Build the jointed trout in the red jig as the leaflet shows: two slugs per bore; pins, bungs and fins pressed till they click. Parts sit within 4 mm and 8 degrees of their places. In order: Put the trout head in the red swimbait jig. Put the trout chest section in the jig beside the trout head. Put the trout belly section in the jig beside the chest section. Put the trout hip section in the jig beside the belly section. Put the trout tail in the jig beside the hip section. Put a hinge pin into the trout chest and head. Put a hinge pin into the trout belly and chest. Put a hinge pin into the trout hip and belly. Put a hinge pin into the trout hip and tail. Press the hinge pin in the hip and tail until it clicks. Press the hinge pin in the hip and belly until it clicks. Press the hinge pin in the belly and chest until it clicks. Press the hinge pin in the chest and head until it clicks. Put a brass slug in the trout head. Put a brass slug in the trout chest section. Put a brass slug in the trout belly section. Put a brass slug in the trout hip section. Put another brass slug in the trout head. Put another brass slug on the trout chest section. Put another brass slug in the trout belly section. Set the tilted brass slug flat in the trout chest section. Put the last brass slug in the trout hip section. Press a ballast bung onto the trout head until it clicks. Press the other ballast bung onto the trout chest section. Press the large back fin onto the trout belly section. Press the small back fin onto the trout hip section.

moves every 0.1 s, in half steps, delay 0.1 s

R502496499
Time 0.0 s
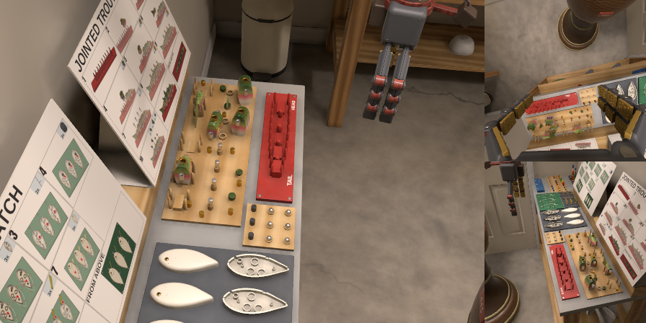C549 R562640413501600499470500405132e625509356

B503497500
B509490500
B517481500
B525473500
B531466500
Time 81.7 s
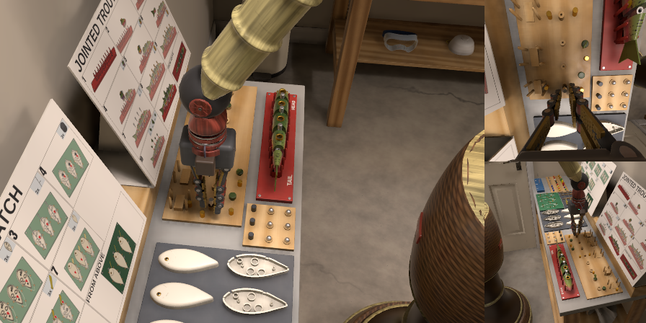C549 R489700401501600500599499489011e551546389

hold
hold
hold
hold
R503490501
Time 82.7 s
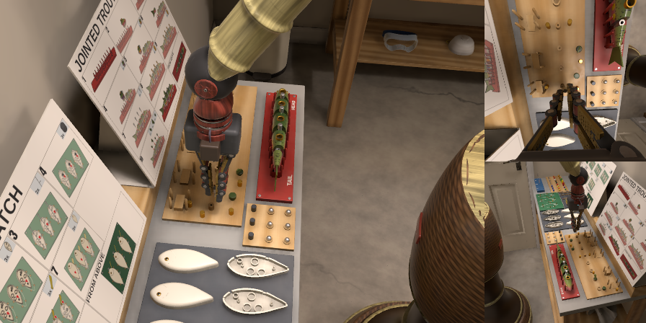C549 R494689405500600499599500486008e559538391

R571460564499516498500
R578470570498518501500
R580478571497518499500
R582482571499516498500
R573488563499516498500
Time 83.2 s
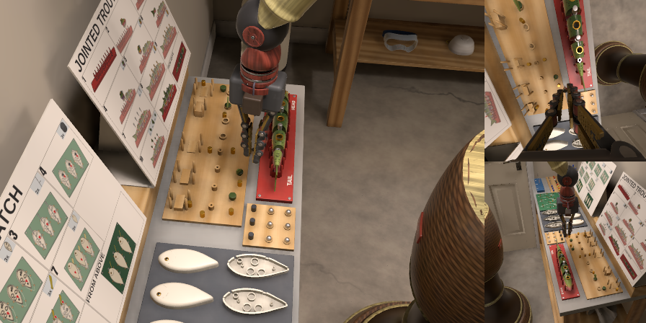C549 R514682423499600497596499470008e573529400

R560502551499514498500
R541514537499508498500
R522520520502504499500
R511518507
R504510499
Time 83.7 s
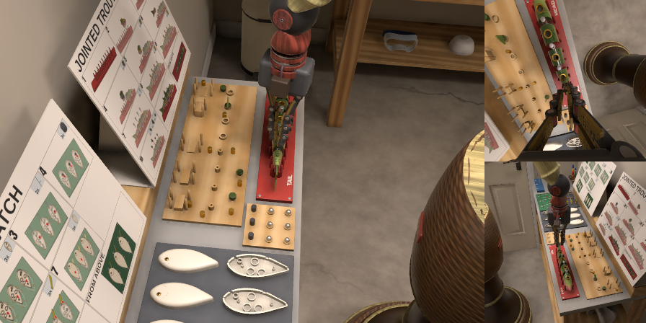C549 R524685431500600496593499463008e576529405

R503502497
R504498499
hold
hold
hold
hold
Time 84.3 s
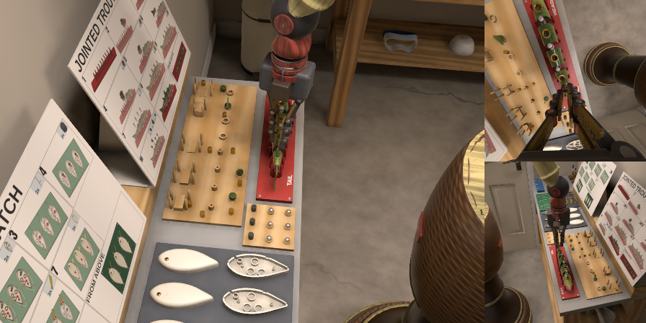C549 R524686431500600496593499463008e576530405

hold
hold
R501498497
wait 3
R502502499
R502508499
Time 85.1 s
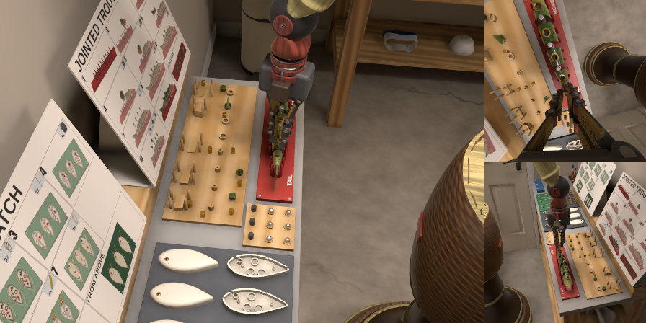C549 R524687431500600496593499463008e575530405

R502514499
R502518499
R502518499
R502514499
R504508499
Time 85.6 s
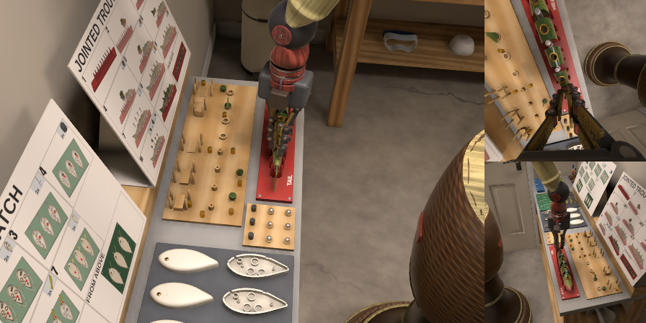C549 R524692431500600496593499463008e573533406

R504504499
R504504499
hold
hold
R504504499498500501510
R504504499498500501509
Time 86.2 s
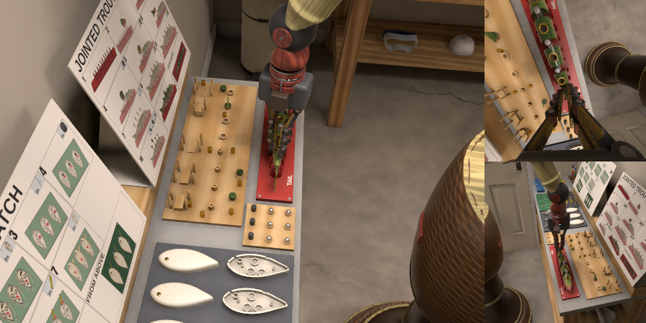C549 R524692431500600497593499463008e572533406

hold
hold
hold
hold
R502490499
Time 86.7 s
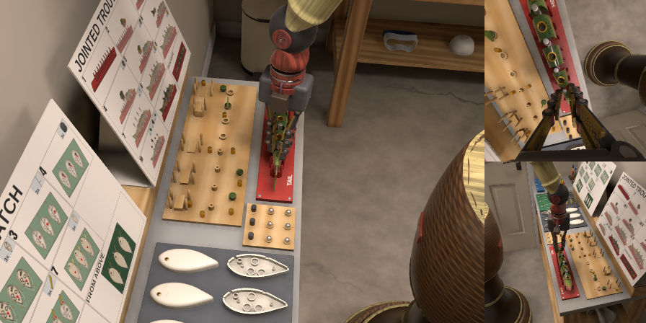C549 R524693431500600496593499463017e572534407

R502484499
R503478501502502499500
R506478504504506499500
R508482504506506498500
R508488504504506499500
